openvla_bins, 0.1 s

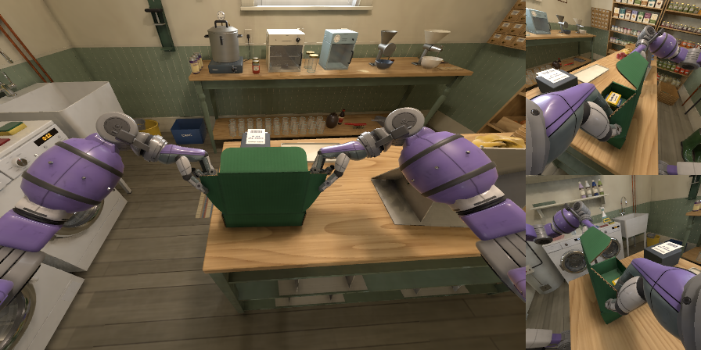R 146 25 458, -40 91 15, -79 -42 45, 0, tips 16 37 125, 17 51 124, 6 44 72, -10 41 63. L -140 31 452, 43 89 17, -74 46 -50, 0, tips 16 -37 124, 17 -50 124, 6 -44 72, -10 -40 63. Base. Head 0 46. Camera 1374, 0 -70 -72

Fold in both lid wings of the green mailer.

125 127 129 131 114 122 0 128 128 128 128 128 128 128 128 127 128 128 127 131 127 129 132 143 134 0 128 128 128 128 128 128 128 128 127 128 128 128 128 128 128 128 128
